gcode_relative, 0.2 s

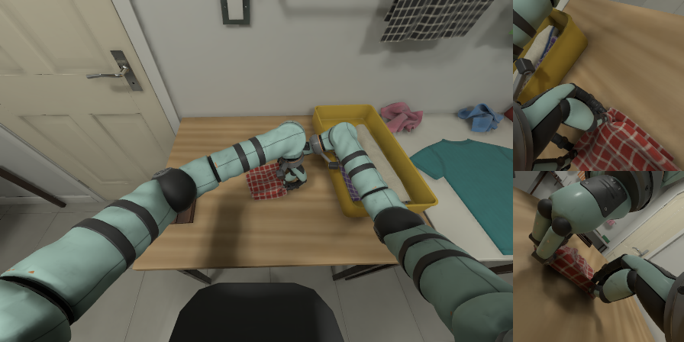R 554 -97 33, 0 41 -91, 2 91 41, 0, tips 14 36 103, 19 48 105, 4 47 105. L 463 -98 33, 0 41 -91, 2 91 41, 0, tips 13 -37 102, 17 -48 105, 4 -48 105. Base. Head 0 46. Camera 144 -1 551, 59 0 -81, 0 -100 0

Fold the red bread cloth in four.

T1 G91 G1 X-0.5 Y-1.2 Z-0.6 A-0.5 B-0.2 C0.0 S0.0
T1 M100 (thumb) -0.2 -1.4 1.0
T2 G91 G1 X-0.2 Y-0.5 Z-0.4 A-0.5 B0.0 C0.0 S0.0
T2 M100 (thumb) -0.3 1.4 1.5
